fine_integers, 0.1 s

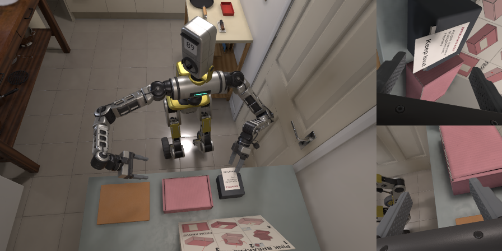R 442 -353 1030, 15 81 -57, 99 -16 4, 79. L 508 83 970, 61 -46 -65, 69 -9 72, 88. Base. Camera 802 -301 2018, -47 17 -86, 24 97 6
44194,-35313,102963,-17888,-15543,-9647,7942,50754,8263,96955,18389,13665,3038,8804,0,0,0

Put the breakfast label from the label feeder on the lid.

44196,-35317,102973,-17886,-15542,-9650,7942,51944,7375,95754,18381,13651,3056,8804,1,0,0
